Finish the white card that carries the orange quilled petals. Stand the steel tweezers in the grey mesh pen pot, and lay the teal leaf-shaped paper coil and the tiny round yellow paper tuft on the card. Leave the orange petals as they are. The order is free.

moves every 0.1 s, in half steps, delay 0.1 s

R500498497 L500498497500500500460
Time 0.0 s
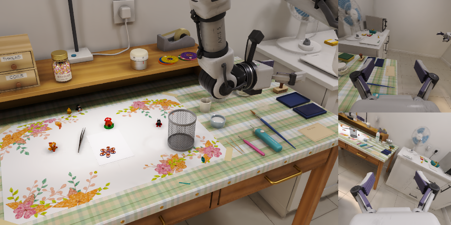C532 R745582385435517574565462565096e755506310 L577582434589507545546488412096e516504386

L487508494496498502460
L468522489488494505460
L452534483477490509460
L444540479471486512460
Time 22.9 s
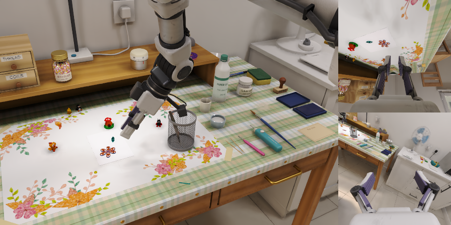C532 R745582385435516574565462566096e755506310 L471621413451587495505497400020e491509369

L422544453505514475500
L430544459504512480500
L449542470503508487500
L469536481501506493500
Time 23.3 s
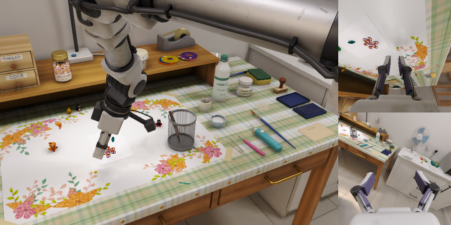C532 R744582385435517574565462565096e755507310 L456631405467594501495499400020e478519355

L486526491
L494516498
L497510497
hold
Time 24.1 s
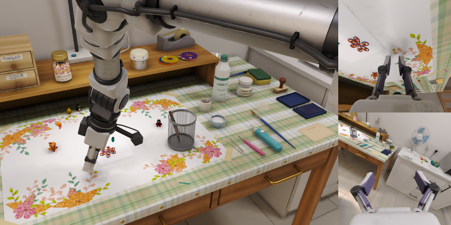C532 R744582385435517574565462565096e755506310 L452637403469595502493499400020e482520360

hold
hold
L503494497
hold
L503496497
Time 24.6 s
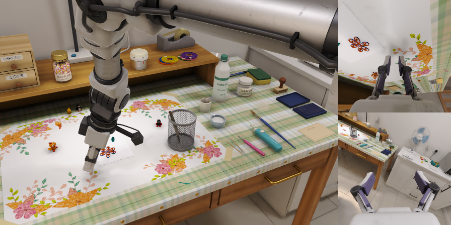C532 R744582385435517574565462566096e755506310 L452637403469595502493499400020e482520360

hold
L503496497
hold
L503502497503500500500
L504514498
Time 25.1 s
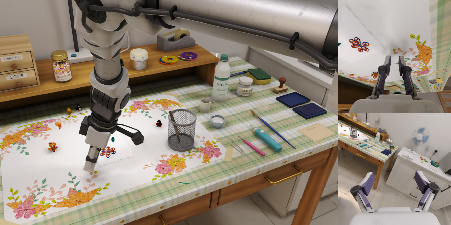C532 R744582385435517574565462566096e755507310 L453637403469595502493500400020e482520360

L506520500
L504518501
L503512500
L501506498
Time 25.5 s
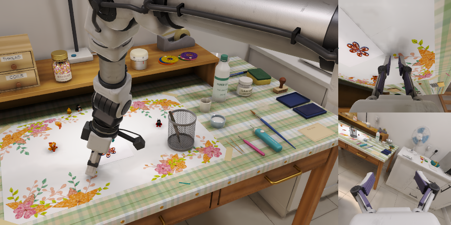C532 R744582385435517574565462566096e755506310 L453642404469595502493500400020e486522365

L503502497
L501500496
hold
hold
L501500496501498498488
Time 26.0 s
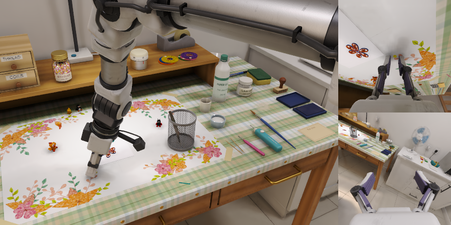C532 R745582385435517574565462565096e755507310 L453642404469595503493500400020e486522366

hold
L501500498
hold
hold
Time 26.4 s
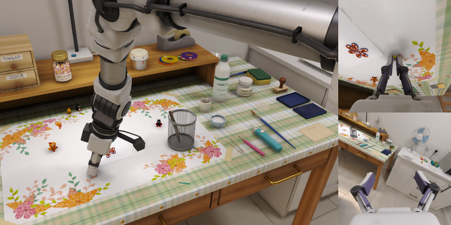C532 R745582385435517574565462565096e755507310 L453642404469595503494501400008e486522366

hold
L500474503500504500500
L498452512500508500500
L495444537502518501500
L491454560499528502500
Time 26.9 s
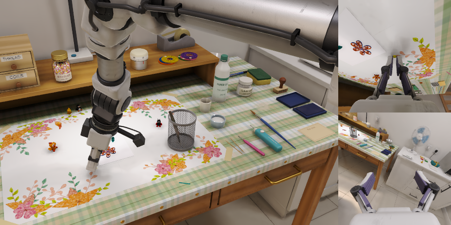C532 R744582385435517574565462566096e755507310 L453636406470595504490501401008e482519360

L489470575499536502500
L490486578499538502500
L489494575500538500500
L489498569502538501500
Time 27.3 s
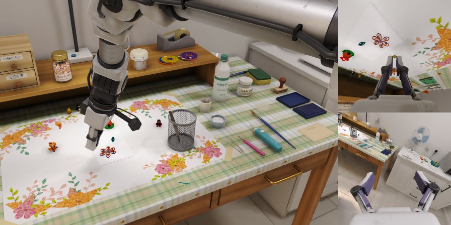C532 R745582385435517574565462566096e755507310 L451632421471595510466500406008e491521371

L489506566502534501500
L490514562502530501500
L494528550502524501500
L497536534502518501500
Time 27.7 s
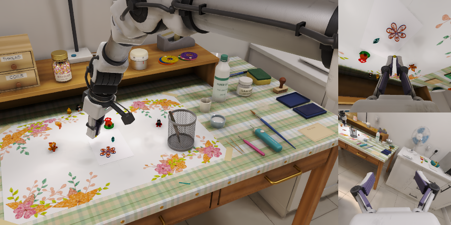C532 R744582385435517574565462565096e755506310 L449634435474595516446499416008e500533378

L499532517
L500522503
L501512496
L501506496
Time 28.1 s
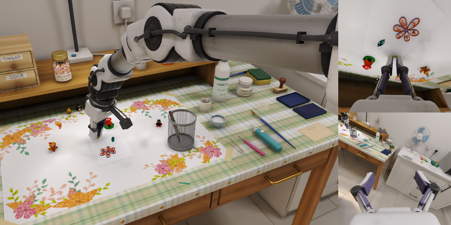C532 R744582385435517574565462566096e755506310 L448641438474595518441499419008e504544379

hold
hold
hold
L501496496500500500514
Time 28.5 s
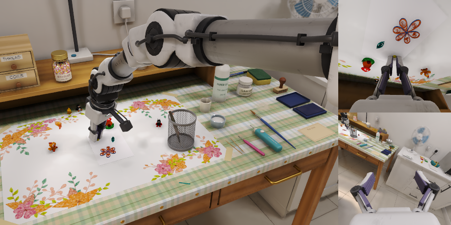C532 R744582385435517574565462566096e755506310 L448641438474595518441499419008e504545379

hold
hold
hold
L501486496
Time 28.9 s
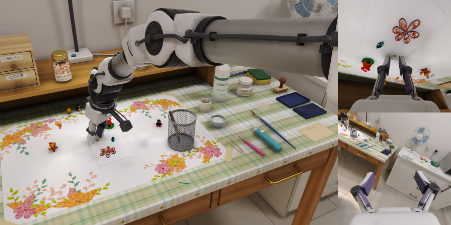C532 R744582385435517574565462566096e755506310 L448641438474595518441499419022e504544379

L501466496
L505442494
L509424489
L516414487
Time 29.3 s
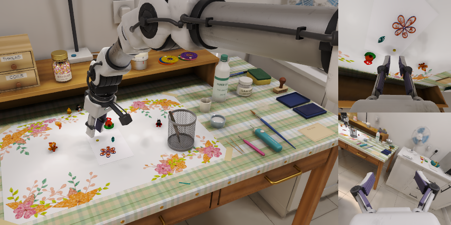C532 R744582385435517574565462566096e755506310 L449632438474595519441500419022e499530378

L519412484
L519416484
L517426486
L514440486
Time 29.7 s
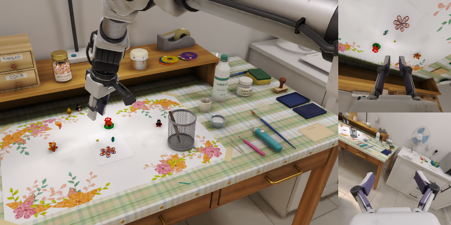C532 R744582385435516574565462566096e755507310 L453615435474595519441500419022e490513369

L510456488
L506472492
L502486494
hold
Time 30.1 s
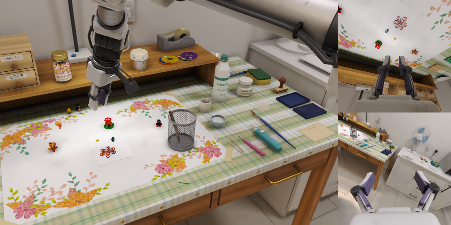C532 R744582385435517574565462566096e755507310 L454610434474595518441500419022e486510364

hold
hold
hold
hold
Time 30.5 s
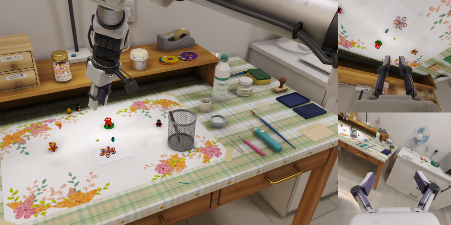C532 R744582385435517574565462566096e755506310 L454610434474595518441499419022e486510364

hold
hold
hold
hold
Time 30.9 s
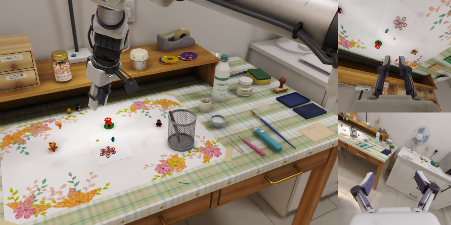C532 R744582385435517574565462566096e755506310 L454610434474595518441499419022e486510364

done
